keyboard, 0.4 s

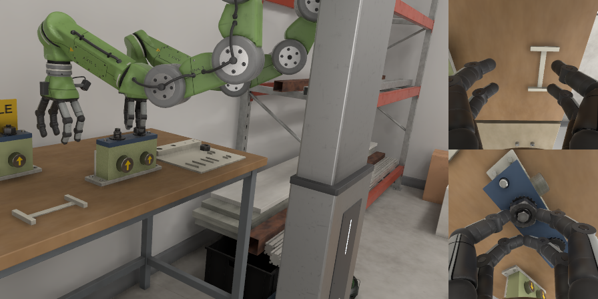R -262 283 1272, -3 100 -1, 37 0 -93, 27, tips 18 -21 146, 18 22 146, -18 5 141, -18 -6 141. L -397 262 1022, 1 100 0, 82 -1 -57, 70, tips 18 43 146, 18 -43 146, -18 -43 146, -18 43 147. Base. Camera 426, 2 25 97, 100 -9 0

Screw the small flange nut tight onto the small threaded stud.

R> d2 f1 w14 e49 x15 thumb 0 -1 1 index 0 2 2 middle 0 1 1 ring 0 -2 1
